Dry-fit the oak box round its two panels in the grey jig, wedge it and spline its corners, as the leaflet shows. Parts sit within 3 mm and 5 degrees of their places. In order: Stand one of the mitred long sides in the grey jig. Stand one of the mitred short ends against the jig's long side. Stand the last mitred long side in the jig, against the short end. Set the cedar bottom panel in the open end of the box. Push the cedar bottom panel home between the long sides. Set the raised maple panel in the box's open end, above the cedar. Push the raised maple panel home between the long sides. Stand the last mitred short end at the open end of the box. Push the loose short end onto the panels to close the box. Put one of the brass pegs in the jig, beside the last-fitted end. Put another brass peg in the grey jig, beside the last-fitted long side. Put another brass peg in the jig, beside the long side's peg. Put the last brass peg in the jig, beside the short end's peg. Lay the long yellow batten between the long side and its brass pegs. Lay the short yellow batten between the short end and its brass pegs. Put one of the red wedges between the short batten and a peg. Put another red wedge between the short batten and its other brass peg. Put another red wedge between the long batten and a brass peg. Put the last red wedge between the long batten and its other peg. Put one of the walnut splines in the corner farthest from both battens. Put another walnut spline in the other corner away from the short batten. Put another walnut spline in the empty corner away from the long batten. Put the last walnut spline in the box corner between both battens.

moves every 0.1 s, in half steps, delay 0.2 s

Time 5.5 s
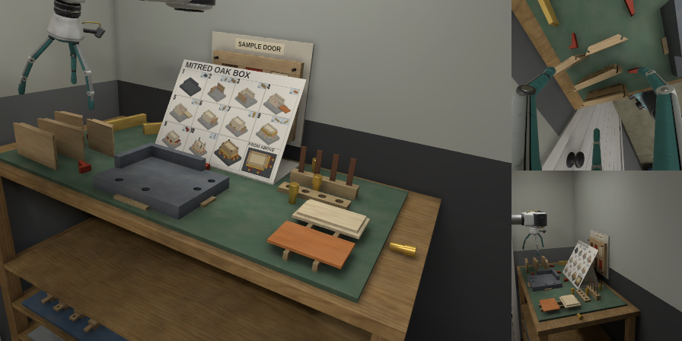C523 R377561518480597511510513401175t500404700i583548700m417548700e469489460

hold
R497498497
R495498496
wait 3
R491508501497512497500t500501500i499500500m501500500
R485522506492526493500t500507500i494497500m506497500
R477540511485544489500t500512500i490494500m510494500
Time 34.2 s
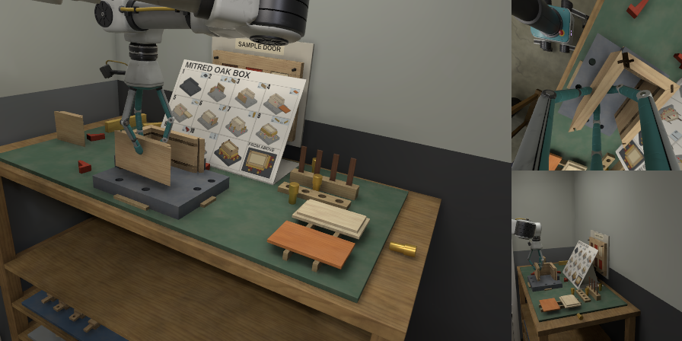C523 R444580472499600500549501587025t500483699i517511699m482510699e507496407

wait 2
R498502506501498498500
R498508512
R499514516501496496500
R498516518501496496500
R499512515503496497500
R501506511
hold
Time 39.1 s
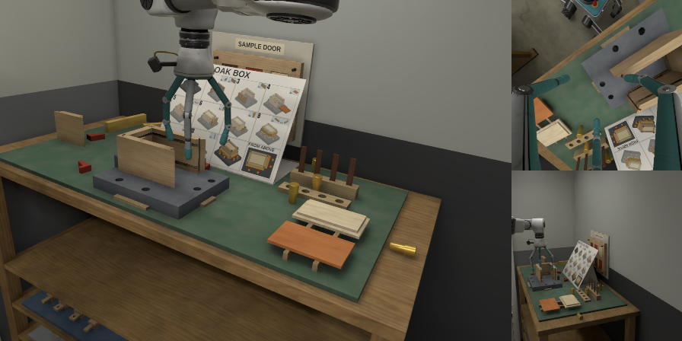C523 R477570456501600501500499600121t500433700i559534699m442533700e511487372

R614526425499448497500e477486412
R614526425499450497500
R614528425499450497500
R614528425498448499500
R614526425498448499500
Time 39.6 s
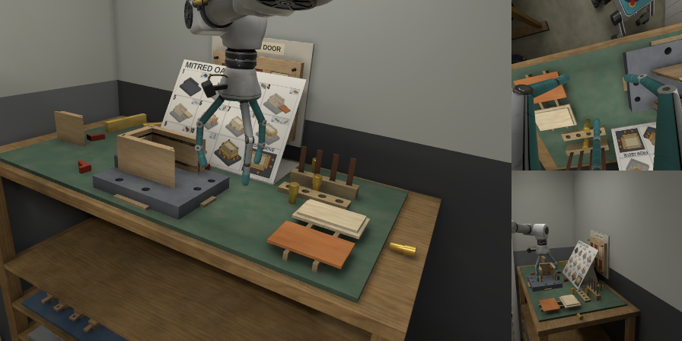C523 R500576441501600500465500594121t500433700i559534699m442533700e507483352

R614526425498448499500e483488458
R614526425499448497500e486496468
R614526425499448497500
R612528426499450497500
R609528429498452499500
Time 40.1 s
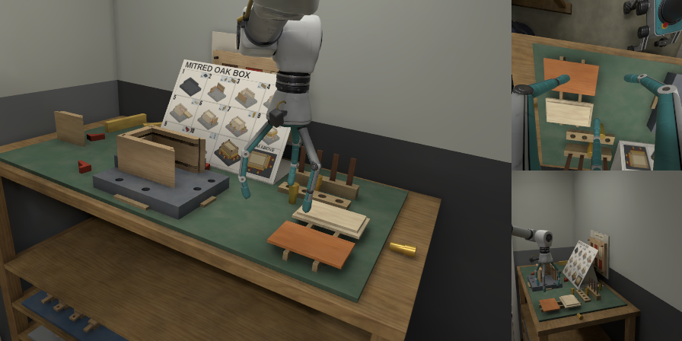C523 R526583425501600500432501573121t500433700i559534699m442533700e502479340

R590534440498458499500
R565542459498470499500
R536540476501482498500
R515526488
hold
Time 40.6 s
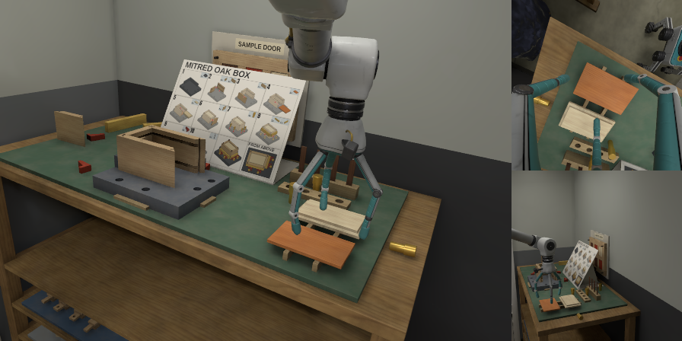C523 R544589414501600499414501552121t500433700i559534699m442533700e502478340

hold
hold
R498498499
hold
hold
hold
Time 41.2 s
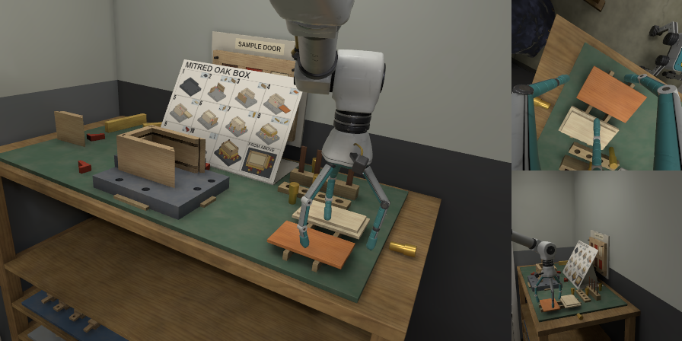C523 R547593412502600499413502548121t500433700i559534699m442533700e502479341

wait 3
R496498501
hold
hold
R497496501
hold
hold
R497516501
R497534501
R497546501498500499500
R499544502e512516527
R498530499e510518520
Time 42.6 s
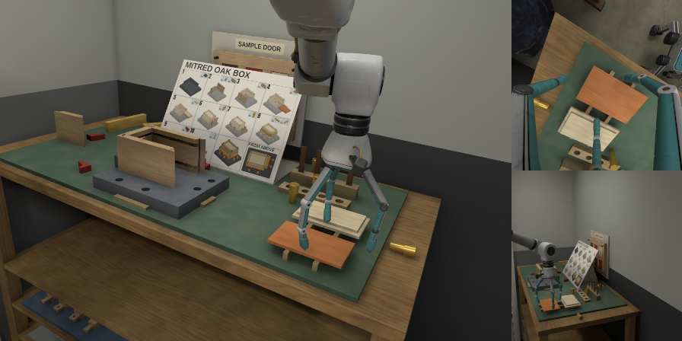C523 R547595413502600499413502549121t500433700i559534699m442533700e503479342

Re506514513
hold
R496500499
hold
hold
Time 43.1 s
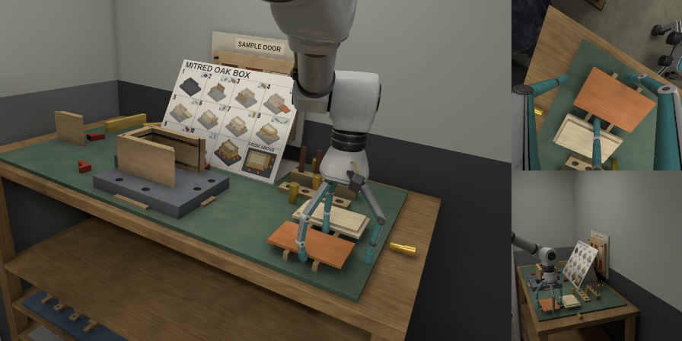C523 R547601413502600499413503549121t500433700i559534699m442533700e504481345

Rt500520500i490494500m509495499
hold
Rt500520500m507496500
Rt500510500i496498501
Ri494498501m505497501
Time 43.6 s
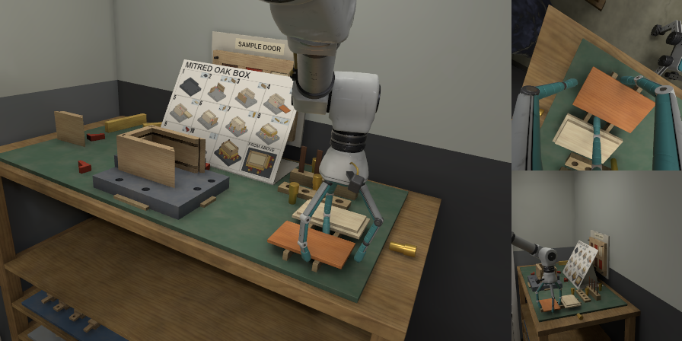C523 R547602413502600499413503549097t500452700i551529699m449529699e504481345

Ri492497501m507497501
Ri490497500m509497500
Ri489498499m511497499
Rt500502499m513497499
Rm513498499
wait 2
R496472501
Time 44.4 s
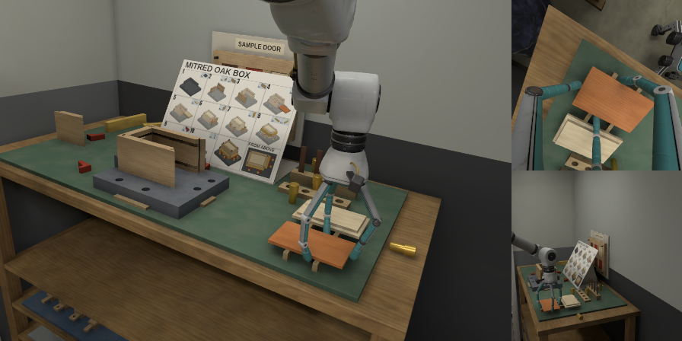C523 R547601413502600499413503549090t500460699i550528700m451528700e504481345

R492450506
R467444529
R440454558
R417468582
R404478596
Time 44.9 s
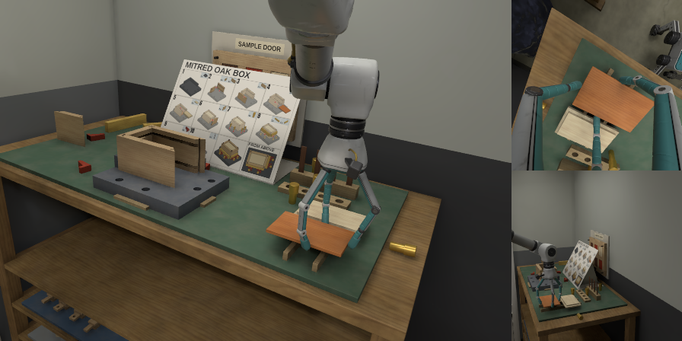C523 R545595415502600499413503549090t500460699i550528700m451528699e503480343

R398482600500498500500
R396484602
R397486602499498502500e522526567
R396486602
R397486602
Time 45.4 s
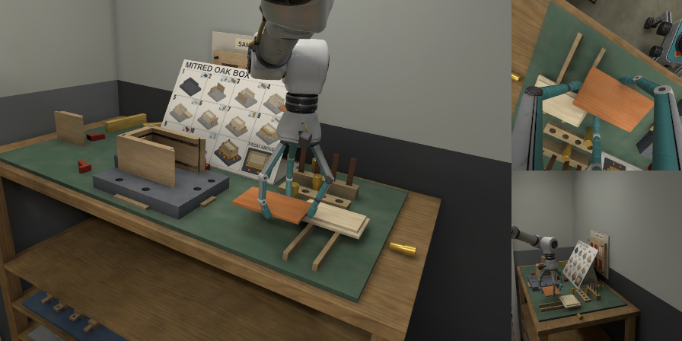C523 R526591434503600499412503548090t500460699i550528700m451528699e506481351

R399488599
R409504587
R423518571
R436524552
R445522538
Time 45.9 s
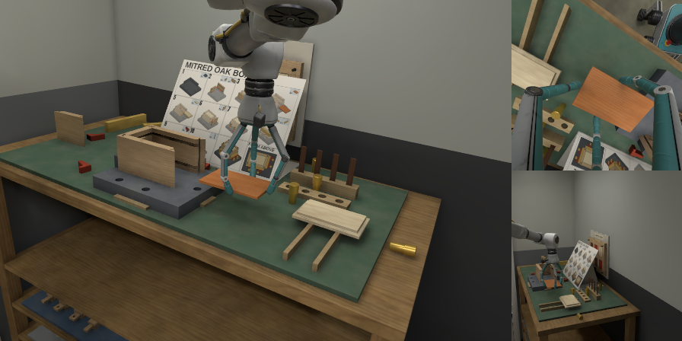C523 R506591454502600498412503548090t500460699i550528700m451528699e510487367

R448516529
R452508524
R465502516
hold
R491498501
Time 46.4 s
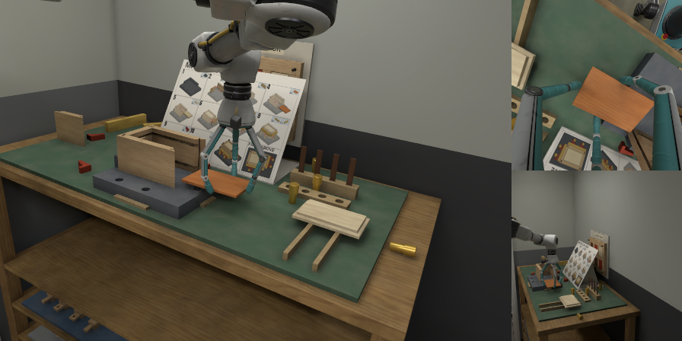C523 R496595462502600498412503548090t500460699i550528700m451528699e511491378

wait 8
R499496497
hold
hold
hold
R494498498
R491498497502500501500
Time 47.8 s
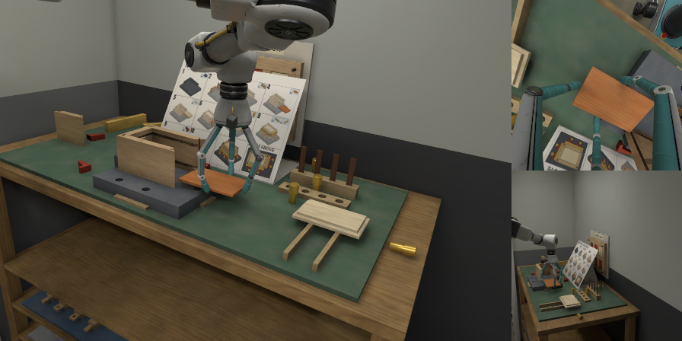C523 R495595463502600498412502548090t500460699i550528700m451528699e511491379

R488498498
R485498499
R485498501502500501500
R484498505
R485498506
R483496507
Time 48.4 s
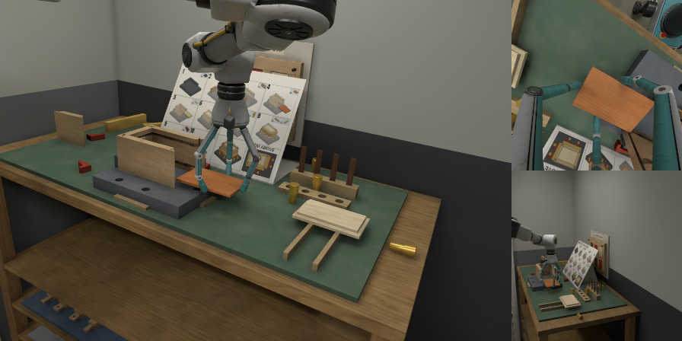C523 R493595463501600499412501548090t500460699i550528700m451528699e511491379

R475496511
R465496516
R457498519
R454498522
R457496521
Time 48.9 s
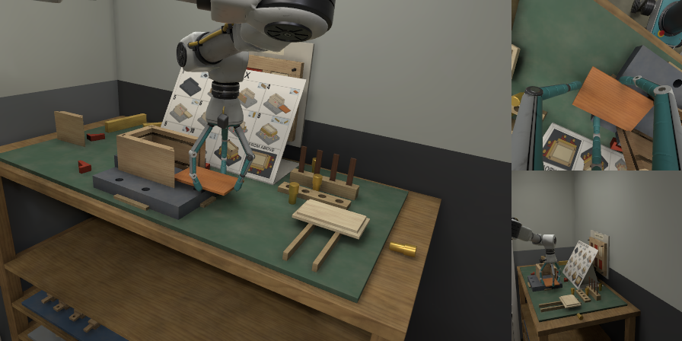C523 R489595465501600499412501548090t500460699i550528700m451528699e511492381

R459496520
R470496513e499498523
Re500494513
hold
hold
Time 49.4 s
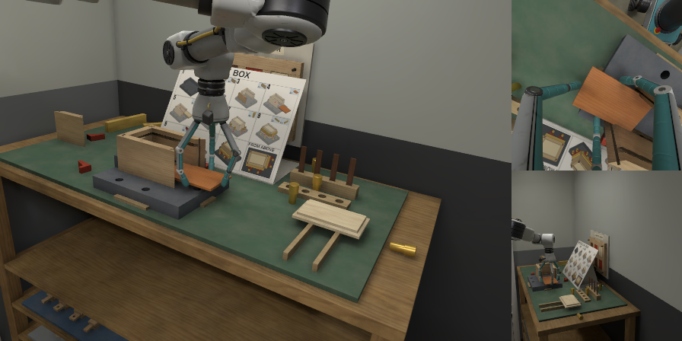C523 R481595469501600499412501548090t500460699i550528700m451528699e510493388

hold
hold
hold
Rt500504501i513507500m487507500
Rt500506501i514508499m486508499
Rt500506502i518510498m482509498
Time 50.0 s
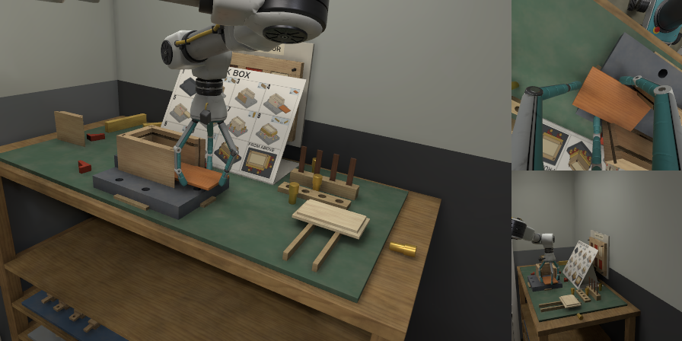C523 R481595470501600499412501548090t500460699i550528700m451528699e510493388

R496498499t500503501i514508498m486508498
R496498499t500500499
Rt500497497i506503500m494504500
Rt500495496i505503500m495503500
Rt500497499i505503500m495503500
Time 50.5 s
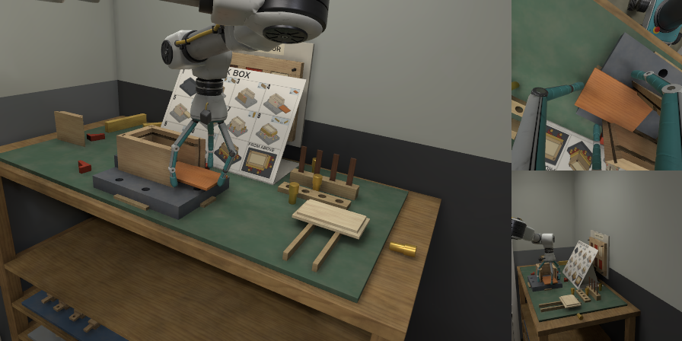C523 R481595470501600499412501548121t500465701i572541698m428541698e510493388

Rt500500501i505504500m495503500
Ri505504500m495503500
Rt500501501i506504499m494503499
Ri507504499m494504499
Ri507504498m494504498
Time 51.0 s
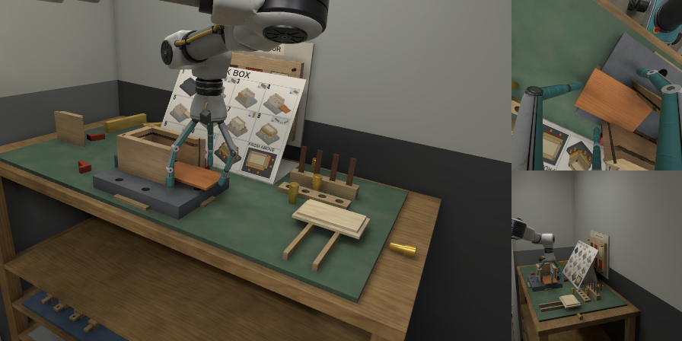C523 R481595470501600500412501548137t500462699i581547698m420546698e510493388

Ri507504498m494504498
R494498500i507504497m494503498
R489500502i506503498
R478500507m496502499
R467500516m496503499
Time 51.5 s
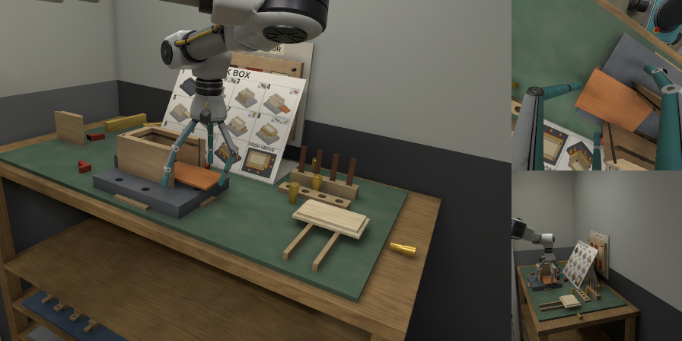C523 R480595470501600500412501548154t500462699i593554695m410552695e510493388

R456498523m497502499
R447498526t500502501
R444498527t500503501
R442498529t500503500
R442496529t500501500
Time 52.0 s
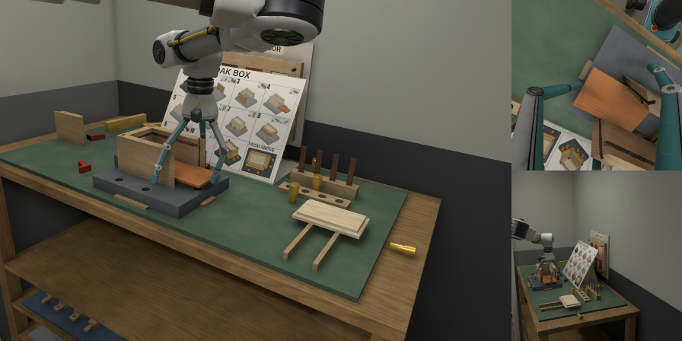C523 R473595474501600499412501548160t500462700i596555694m404555694e509495396

R444496527t500499499
R452496524
R463496517
R473496512
R480498508
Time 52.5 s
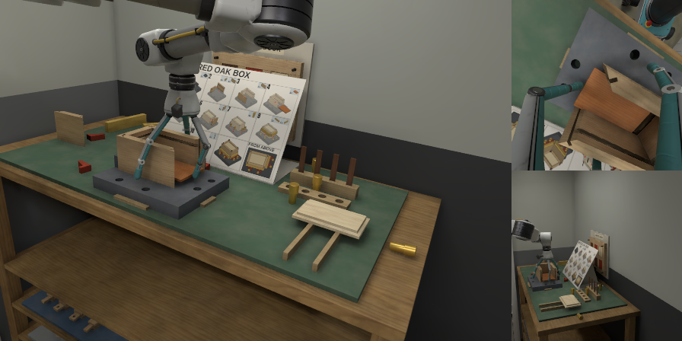C523 R464595479501600499412501548160t500463699i596555694m404556693e508497404

R486498504
hold
hold
Rt500500501
hold
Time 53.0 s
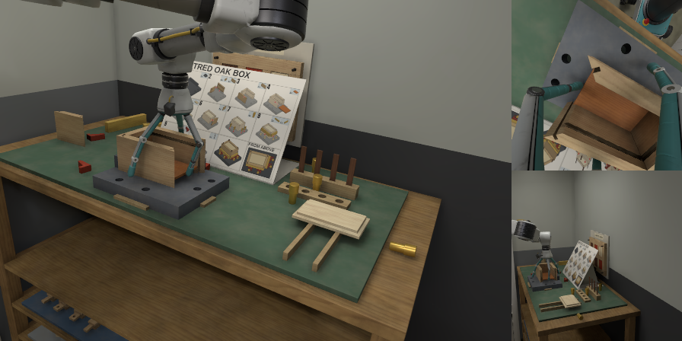C523 R460595481501600499412501548160t500462699i596555694m404556693e507498407

hold
R511490491
R527480484t500500499
R546462471
R562448462
R576442458
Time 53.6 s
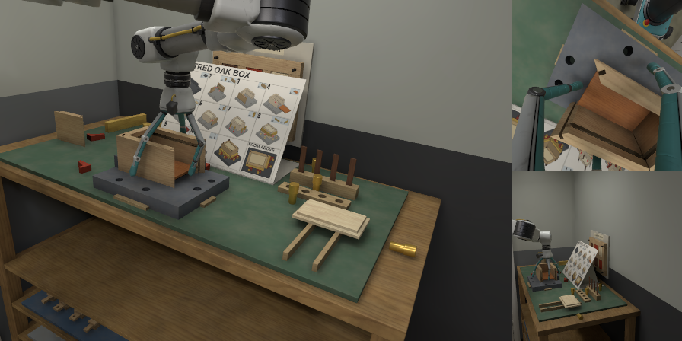C523 R462594480501600500412501548160t500462700i596555694m404556693e507497405

R586446459
R595464458
R599486458
R579512466
R553530476
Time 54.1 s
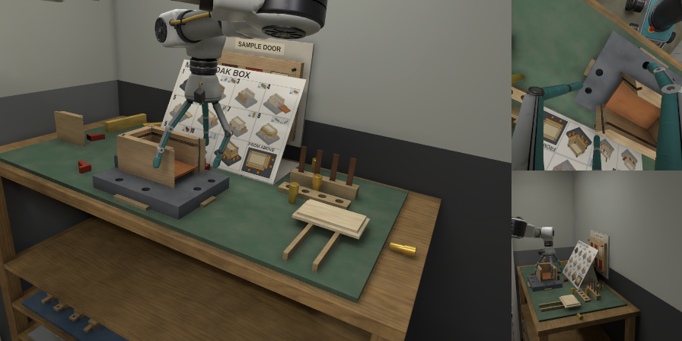C523 R479585472501600500412501548160t500462699i596555694m404556693e510492390

R525528488
hold
R501504496
hold
hold
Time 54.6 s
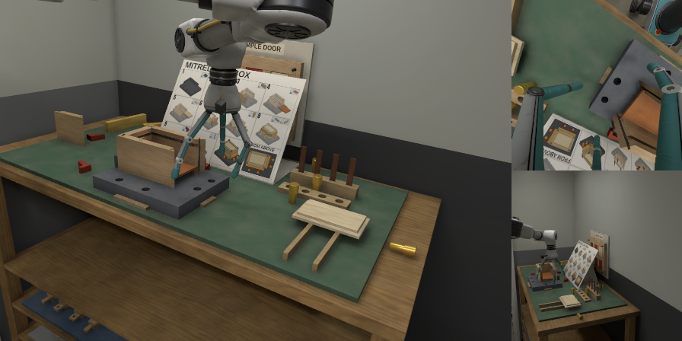C523 R488589468501600499412501548160t500462699i596555694m404556693e511491383

hold
R520498490t500471500i482490506m517490506
R545496479i477487506m522487506
R579496466m518489504
R601496456i489493501m512493501
R619496450i490494500m511494500
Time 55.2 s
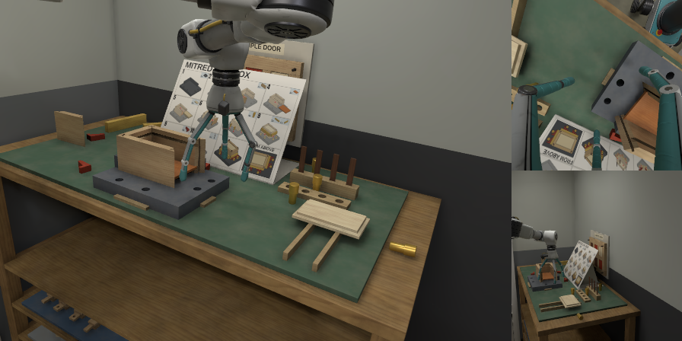C523 R491589467501600499412501548152t500437700i580546699m420546699e511491381

R626494446500502500500i490494500m511494500
R631494445i490495500m510494500
R631494445t500504501i496498501m504497501
R631496445t500513500i486492501m514492501
R631494445t500499500i497499500m502499500
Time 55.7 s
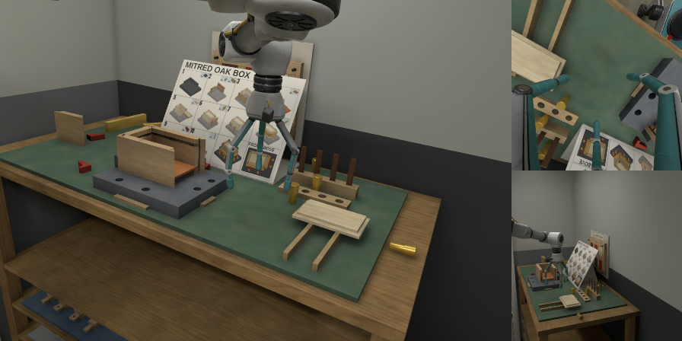C523 R514589458500600499412501548126t500433699i562536700m439535699e511488370

R631494445
R631494445
R627496444
R619500448
R592516460
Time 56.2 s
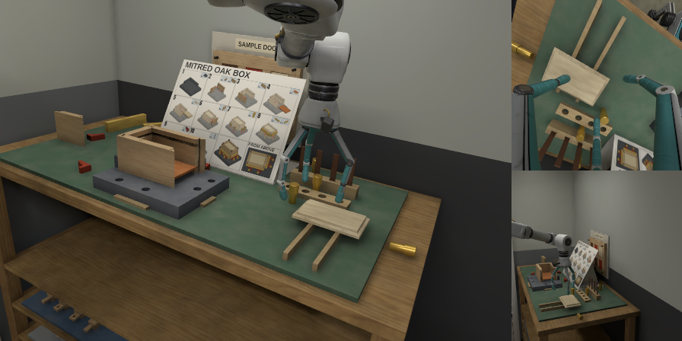C523 R541588447500600499412500548119t500434700i557533700m443533700e510486365

R560530474
R530528485
hold
hold
hold
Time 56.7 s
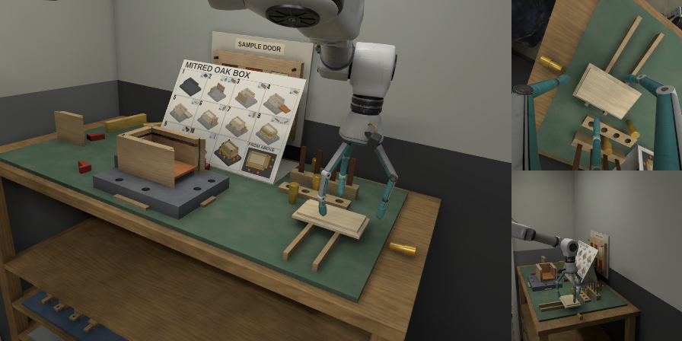C523 R560593440500600499413501548120t500433700i557534700m443533700e510487367

hold
hold
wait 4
R496514499
R496532501502500501500
R496546501
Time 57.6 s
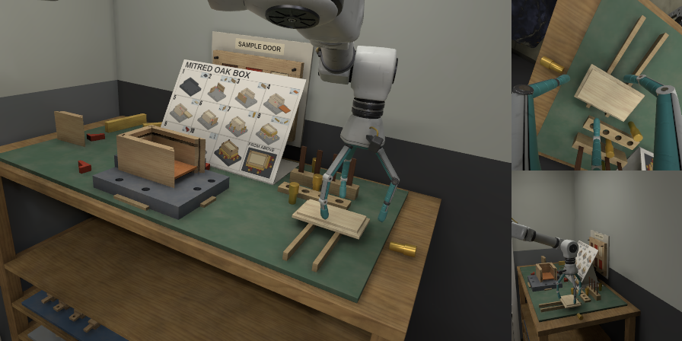C523 R560593440501600499413501548120t500433700i557534700m443533700e510487367

R496544499
R496530499
hold
hold
hold
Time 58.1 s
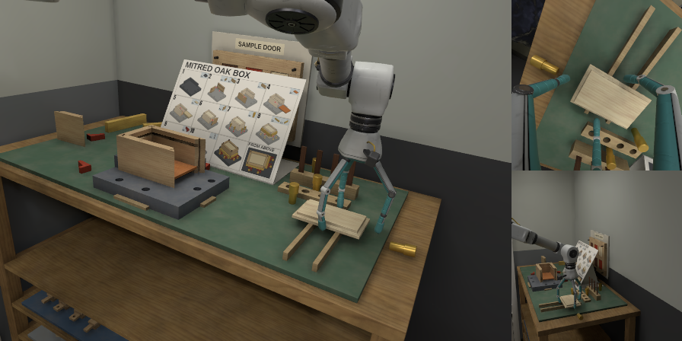C523 R560601440500600500412500548120t500433700i557534700m443533700e511489370

hold
Rt500513500i491494500m509495500
Rt500519500
Rt500516500
Ri496498500m504498500
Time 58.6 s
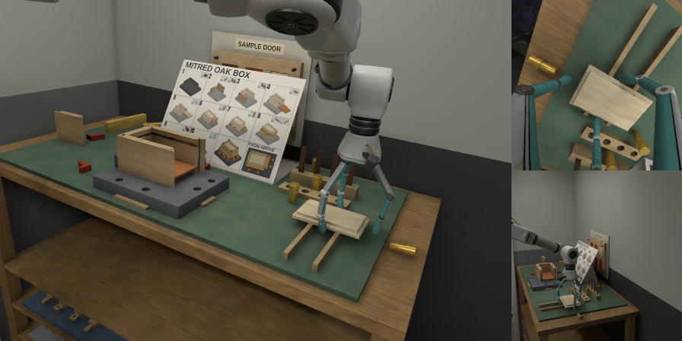C523 R560602440500600500413500548106t500442700i552530700m448530700e511489370

Ri494498499m506498500
Rt500502500i492497499m508497500
Rt500503500i491497499m509496499
Ri490497499m511496499
Rt500504499i488497499m512496499
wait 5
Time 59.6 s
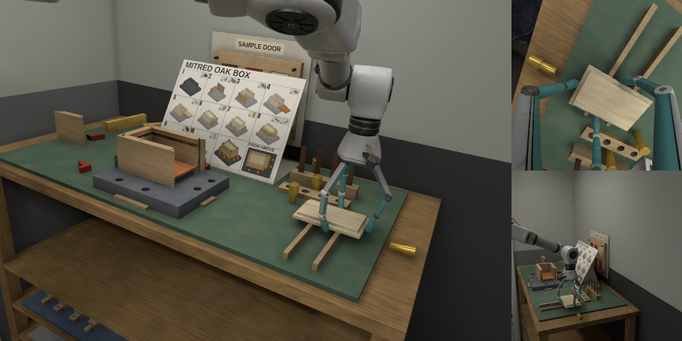C523 R560602440500600500413500548095t500453699i549528699m450528699e511489370

hold
R481482494
R462468487
R430460482
R401458481
R382458498
R377456521
R376456540
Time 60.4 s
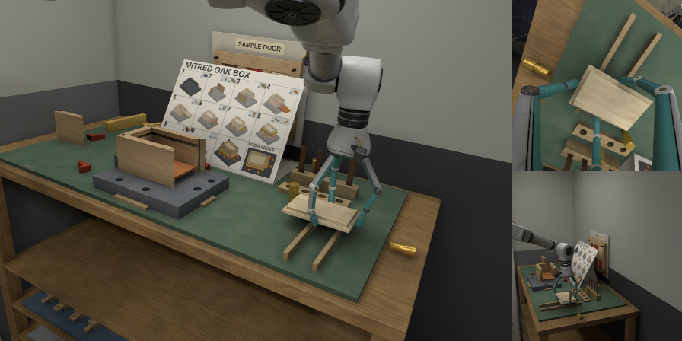C523 R551597438501600500413501548095t500453699i549528699m450528699e510485363

R379456552
R379454556
R381454559
R381454559
R383454557
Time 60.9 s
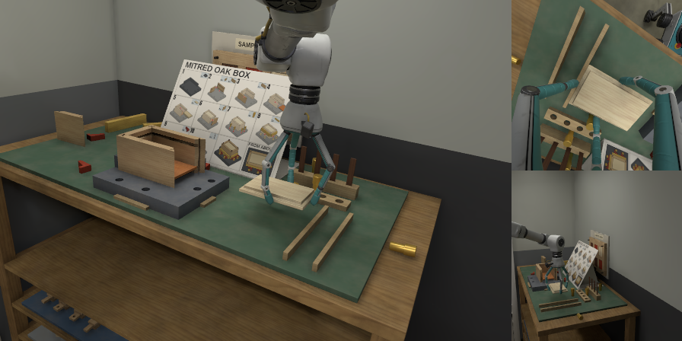C523 R527589445501600500413501548095t500453699i549528699m450528699e509483360

R388458555501498503500
R398462550
R414474542
R430488533
R442496527
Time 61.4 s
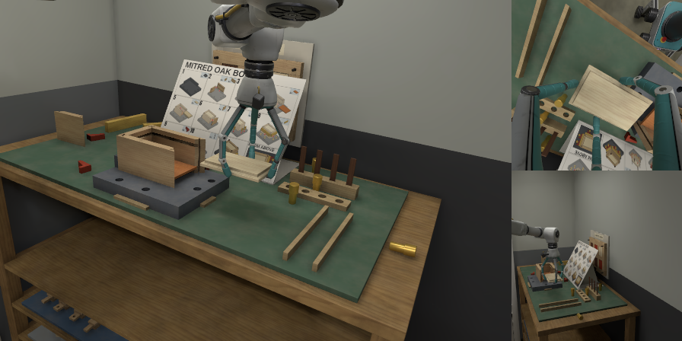C523 R505581457501600500412500548095t500453699i549528699m450528699e510486367

R452500522
R468500514
hold
R491498501
hold
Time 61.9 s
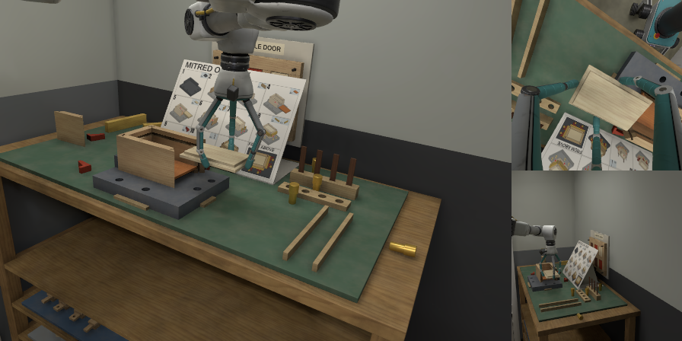C523 R493580463500600500412500548095t500453699i549528699m450528699e511489374

hold
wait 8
R494498498
R490498499
R487498500
R487498502
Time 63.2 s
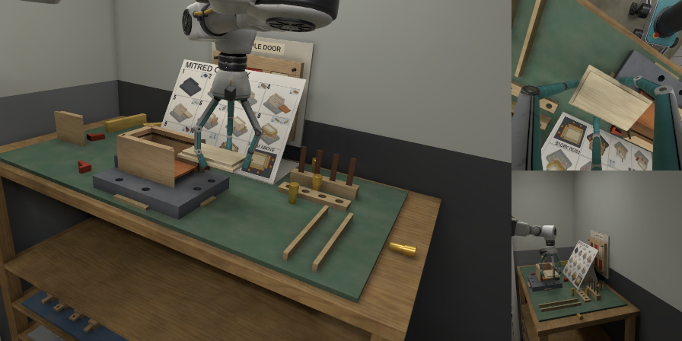C523 R492580463500600501412500548095t500453699i549528699m450528699e511489375

R486498504
R484496505
R478496509
R473496512
R464496517
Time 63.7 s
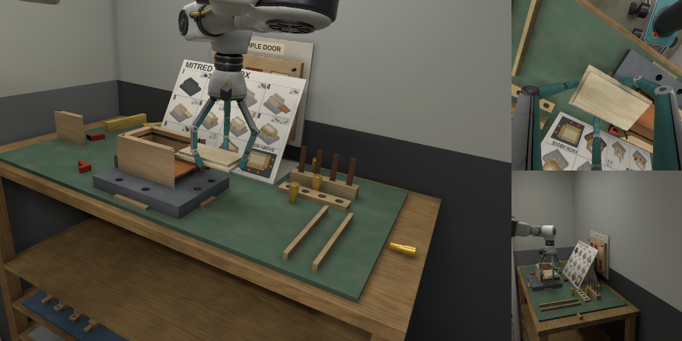C523 R490580464500600500412500548095t500453699i549528699m450528699e511489376

R460496518
R457496519
R459496520
R470496513
hold
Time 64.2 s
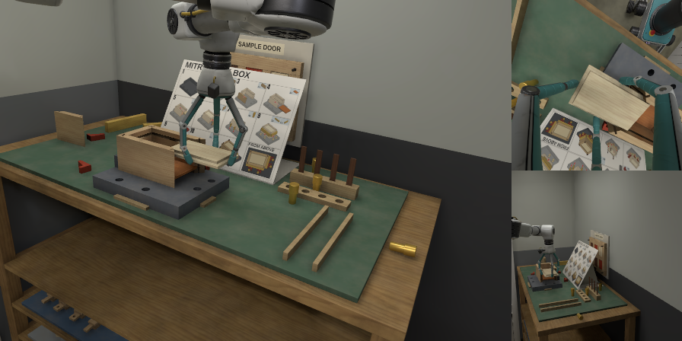C523 R483580468500600500412500548095t500453699i549528699m450528699e511492381

R491496501
hold
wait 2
Rt500500501i512507500m487507500
Ri514508499m486508499
Rt500500502i518509498m482510498
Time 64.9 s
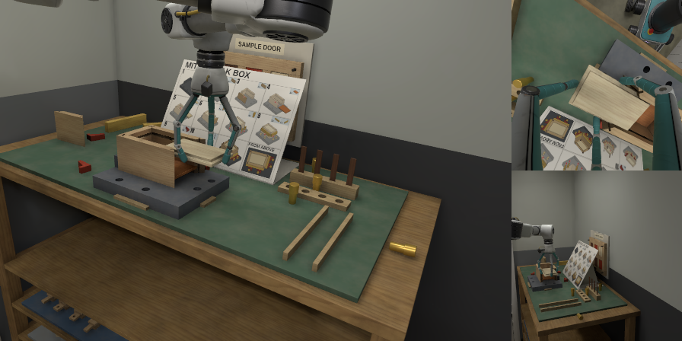C523 R481580469500600500412500548095t500453699i549528699m450528699e511493384

Rt500500501i514508498m486508498
Rt500500499
Ri506504500m494503500
Ri505503500m495503500
Ri505502500m495503500
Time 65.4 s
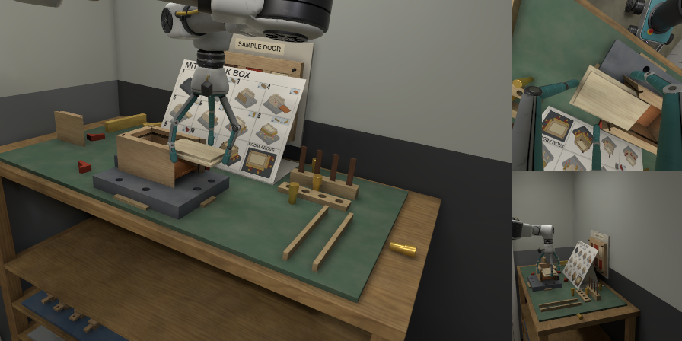C523 R480580469500600501412500548129t500453700i571541697m428541698e511493384

Ri505503500m495503500
Ri504503500m495503500
Ri504503500m495503500
Ri505503500m495504499
Ri505503499m494504498
Ri506503499m494504498
R489498502i506503499m495503499e501496504
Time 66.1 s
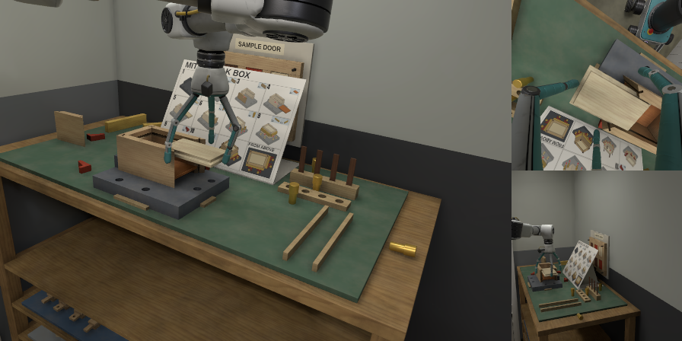C523 R480580469500600501412500548149t500453699i584549697m415549697e511493384

R475500511i505503499m495503499e500496519
R459500520i506503498m495503499e498504531
R447498526t500503500i505503498m496502498
R439498530t500507500m498501499
R435498531t500511500
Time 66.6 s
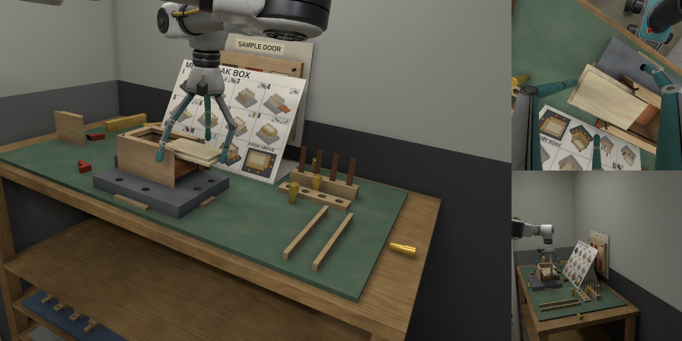C523 R477580471500600501412500548166t500449699i594554695m405555694e511493386

R435498531t500512500
R437498531t500507500
R442496529t500499500
R447496526t500490500
R457496519t500485500
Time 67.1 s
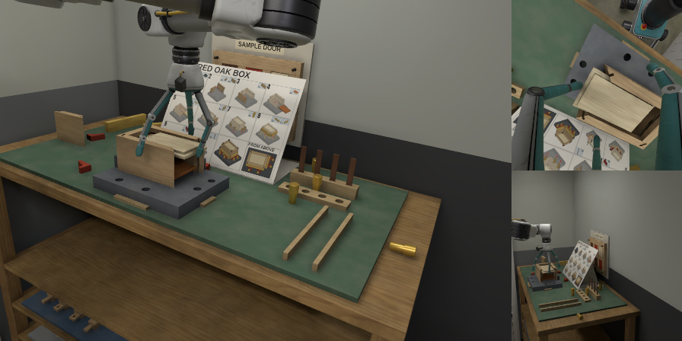C523 R465580478500600500412500548160t500462700i596555694m404555693e509496397

R470498513t500485499
R480498508t500490499
Rt500501500
Rt500509501
Rt500514501
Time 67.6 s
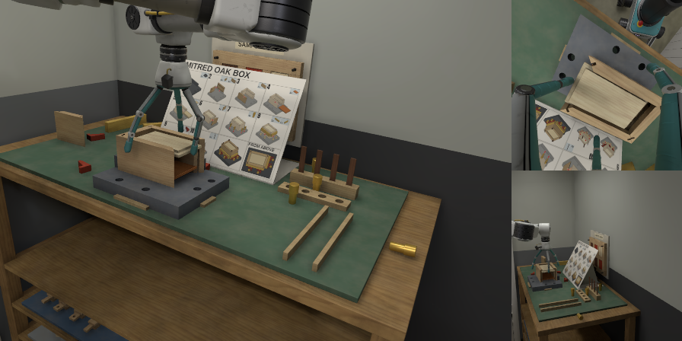C523 R458580482500600500412500548173t500442699i596555694m404555693e507498404

Rt500517500
Rt500517499
hold
Rt500503499
Rt500493499
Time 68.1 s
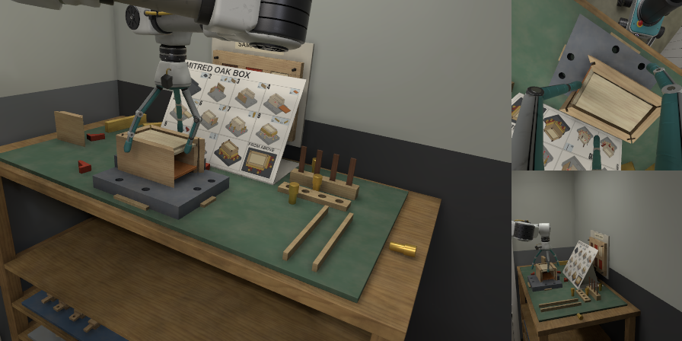C523 R458580482500600500412500548160t500461700i596555694m404555693e507498405

R496496499t500488499
R509490492t500485499
R522484484t500494500
R541470474t500502501
R551458467t500506501
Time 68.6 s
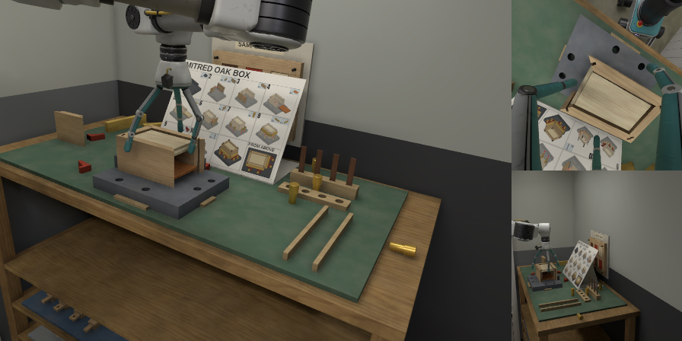C523 R459580481500600501412500548170t500447698i596555694m404555693e507498404

R544450471
R531450479
R515462488t500501500
hold
hold
